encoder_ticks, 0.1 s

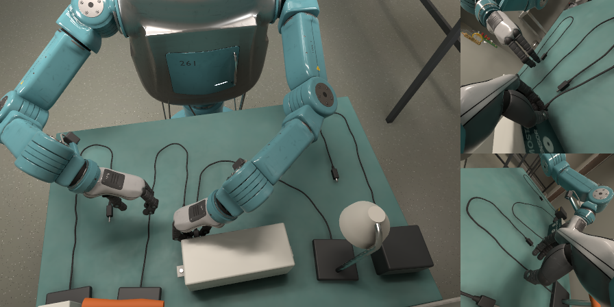R joints 71 46 -37 103 88 -86 -39, 549 -203 878, 14 -2 -99, 16 99 0, 36, tips 15 21 125, 21 72 126, 4 72 125. L joints 91 -1 -61 55 81 -72 -48, 623 -79 848, 14 -1 -99, 4 100 0, 11, tips 18 -32 124, 19 -59 126, 5 -58 126. Torso joints 157. Base. Camera 832 -52 1542, -50 10 -86, 17 99 2
2856,2566,1633,3217,3044,1070,1607,36,15,21,125,21,72,126,4,72,125,3084,2041,1359,2672,2972,1225,1505,11,18,-32,124,19,-59,126,5,-58,126,157,0,0,2048

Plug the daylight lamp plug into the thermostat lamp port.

2856,2566,1633,3217,3044,1070,1607,35,15,21,124,21,72,126,4,72,126,3086,2042,1360,2678,2973,1221,1511,16,18,-29,124,19,-63,126,5,-63,126,157,0,0,2048
